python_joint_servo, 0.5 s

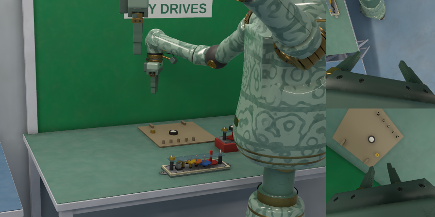R joints 27 50 14 59 81 -128 26, 377 -649 1005, -1 1 -100, 22 97 1, 36. L joints 136 42 -115 94 160 -115 84, 444 241 1336, 0 0 -100, 0 100 0, 110. Torso joints 466. Base. Camera 435 1553 1550, -4 -96 -27, -100 4 3
right.servo_j([0.479, 0.865, 0.245, 1.036, 1.420, -2.232, 0.458])
right.gripper.move(0.036)
left.servo_j([2.368, 0.727, -2.012, 1.633, 2.786, -2.012, 1.470])
left.gripper.move(0.110)
torso.move(0.466)
base.move(0.000, 0.000, 0.000)

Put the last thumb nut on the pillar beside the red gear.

right.servo_j([0.576, 0.880, 0.185, 0.860, 1.302, -2.087, 0.266])
left.servo_j([2.368, 0.726, -2.013, 1.632, 2.787, -2.012, 1.470])
